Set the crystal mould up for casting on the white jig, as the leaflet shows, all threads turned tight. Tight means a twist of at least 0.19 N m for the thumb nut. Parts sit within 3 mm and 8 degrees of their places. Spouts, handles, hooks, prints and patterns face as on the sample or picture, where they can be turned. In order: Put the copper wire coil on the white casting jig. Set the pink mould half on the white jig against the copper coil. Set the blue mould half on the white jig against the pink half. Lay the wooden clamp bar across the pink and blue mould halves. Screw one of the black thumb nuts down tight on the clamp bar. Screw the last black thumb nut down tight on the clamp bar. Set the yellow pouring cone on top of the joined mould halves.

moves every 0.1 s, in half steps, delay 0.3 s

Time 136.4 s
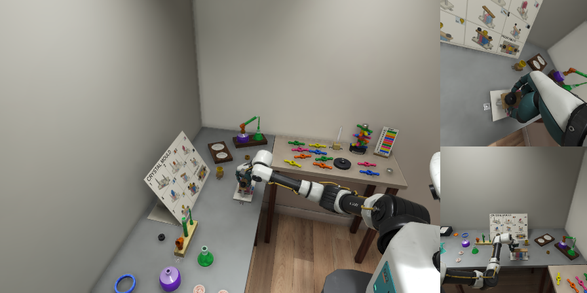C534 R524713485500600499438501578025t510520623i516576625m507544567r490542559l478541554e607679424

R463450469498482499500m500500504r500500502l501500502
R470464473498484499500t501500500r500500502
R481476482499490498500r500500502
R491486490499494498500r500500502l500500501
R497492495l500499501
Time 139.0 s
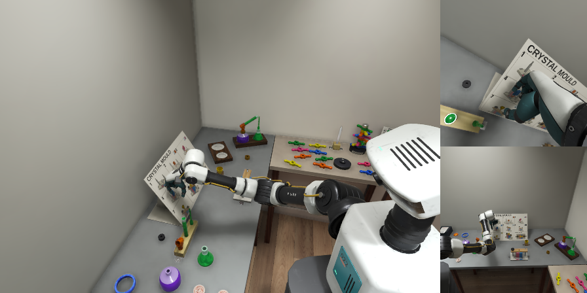C534 R448698454503600498408503539028t515517624i515576626m506544574r490540566l478539559e543677430

hold
R497498488500494500500
R487504476501488502500
R474514457501478502500
R466520443501468502500
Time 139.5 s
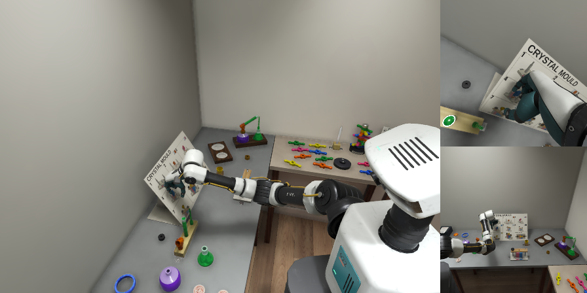C534 R448699454503600498408503539028t515517624i515576626m506544574r490540566l478539559e543677430

R459528432501462502500
R456536429501462504500
R458552428501462504500
R461562432501462504500
R467574445501468502500
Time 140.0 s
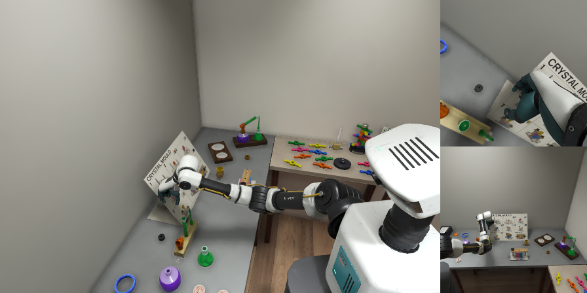C534 R439705441502600499401502514028t515517624i515576626m506544574r490540566l478539559e535682419

R477576461502478501500
R489562476501488502500
R497544488501494502500
R501522498
hold
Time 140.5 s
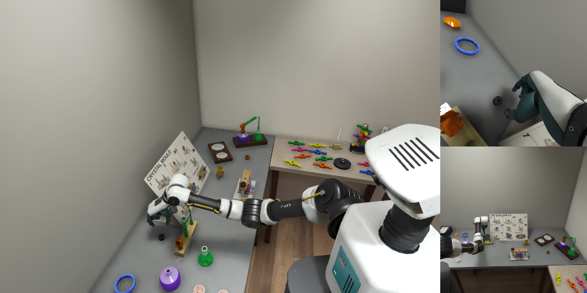C534 R430723428501600500401501487028t515517624i515576626m506544574r490540566l478539559e529685408

R501498498
hold
hold
hold
R504506499t501502500i500497500
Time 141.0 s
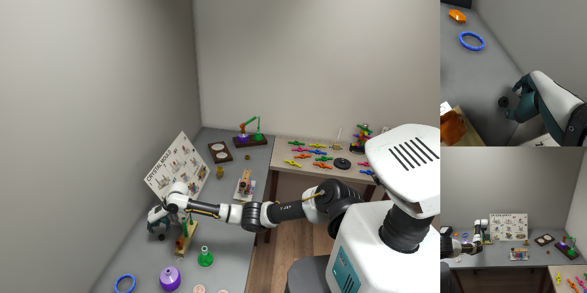C534 R430728427500600500401500486028t515517624i515576626m506544574r490540566l478539559e529685407

R504518499t501507499i501493499m500500498r500500499l501500499
R505530497t500502500i500497500m499500500r501500500l501500500
R503536497t500507499i500494499m500500499r500500498l501500499
R503534497t500508500i499496500m500500501r500500501l500500501
R501524498t500508500r500500501
R502510499t500502501i500497501r500500501
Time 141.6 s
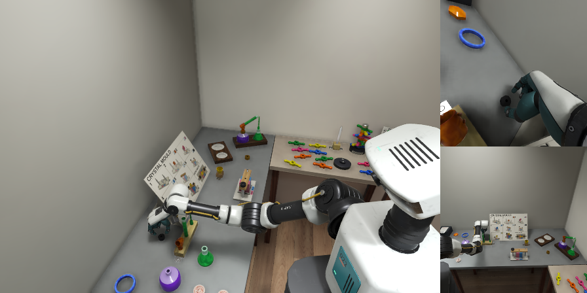C534 R430733427500600500401500486022t515521624i516572625m506544574r490540566l479539559e529686406

R502502499t500499500i500499500
Rt500504499i501493498m500500499r500500498l500500499
R501496498t501511497i501489497m500500497r500500497l501500497
R501484498t501513497i501488497r500500497
R503468497t501514497i501488497m500500497r500500497l501501497
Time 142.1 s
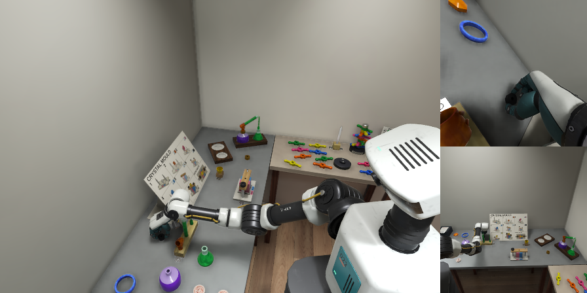C534 R430738427500600500401500486015t515526624i515568626m506544574r490540566l479539560e529686405

R506442498i502487497m500500497r500500497
R506420498500498500500m500500497r500500497l500500498
R507404496500494500500m500500497r500500497l500500498
R511402495500492500500
R517408493498490501500m500500497r500501497l500501498
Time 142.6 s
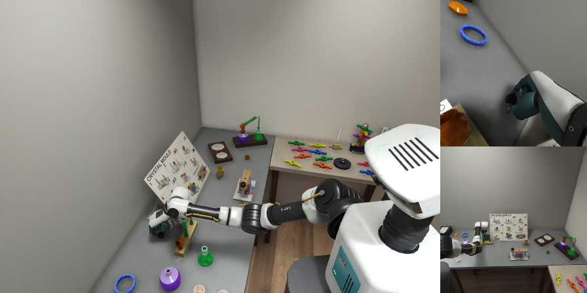C534 R430732427500600500401500486012t515528624i515566625m506544570r490540562l479540556e530686407

R519420493498488501500
R519438493498488501500m500500497l500501498
R515458494498490499500r500501498
R509476495
R503486497500498500500m500501499r499501499l500501499
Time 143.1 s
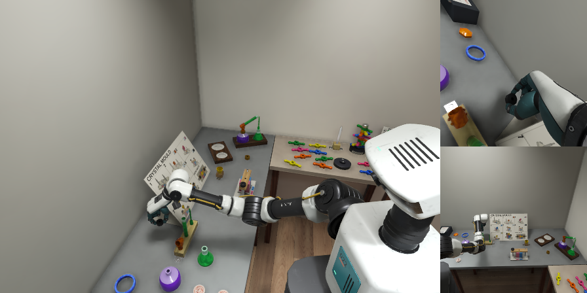C534 R433708426499600500403499478012t515528624i515566625m507544565r490541558l479541553e531682414

R503494497
hold
hold
hold
B499498497
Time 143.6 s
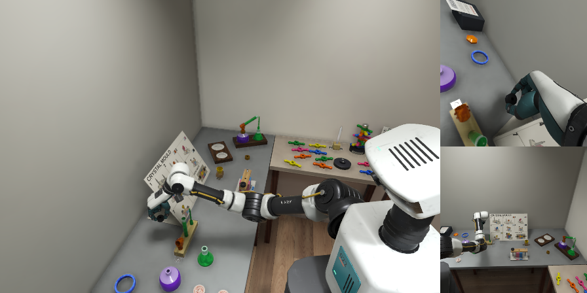C534 R435704425500600499403499474013t515528624i515566625m507545563r490542556l478542551e531681416

B498493487
B496486472
B493479458
B490472446
B488467436
B487464429
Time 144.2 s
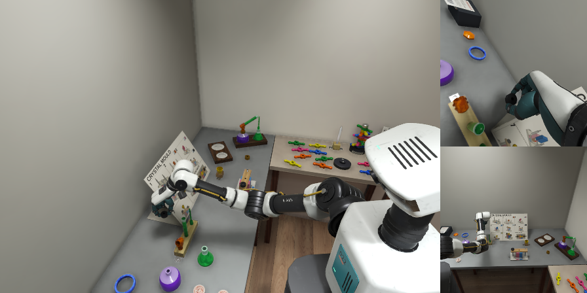C534 R441704437500600499402500480013t515528624i515566625m507545563r490542556l478542551e539681426

B486463427
B486463427
B487465431
B488468437
B490473445
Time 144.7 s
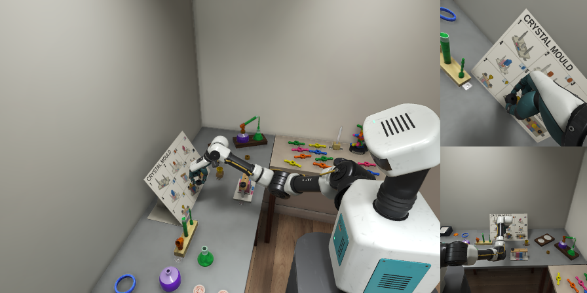C534 R475705485500600499400500502013t515528624i515566625m507545563r490542556l478542551e565681449

B493479457
B495485471
B498492486
hold
hold
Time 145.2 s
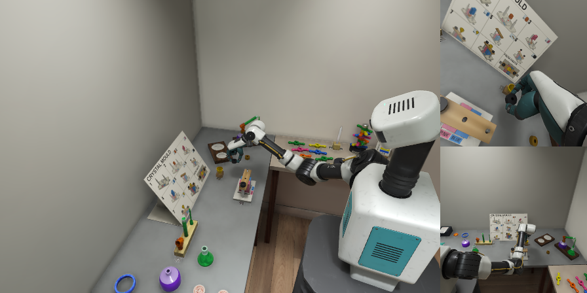C534 R519704523499600499403499525013t515528624i515566625m507545563r490542556l478542551e599682468

hold
hold
hold
hold
hold
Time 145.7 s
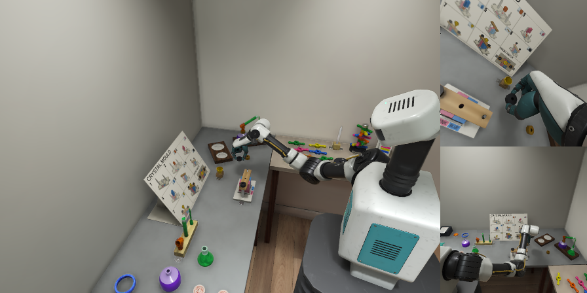C534 R521704525499600499403500526013t515528624i515566625m507545563r490542556l478542551e600681468

hold
R506498490500492500500
R514502484500482500500
R526508472502466499500
R534510464502454499500
